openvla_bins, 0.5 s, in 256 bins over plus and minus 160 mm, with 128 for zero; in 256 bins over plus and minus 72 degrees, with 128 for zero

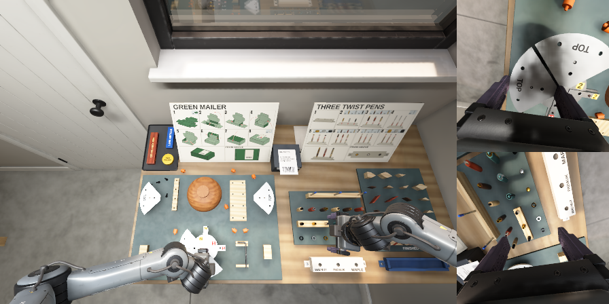R 359 280 732, 0 36 93, -17 92 -36, 94. L -90 420 787, 0 36 93, -1 -93 36, 87. Base. Head 0 69. Camera 1813, 0 -36 -93

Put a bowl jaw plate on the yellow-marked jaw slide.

128 128 128 128 128 128 255 127 123 121 128 128 129 255 128 128 128 128 128
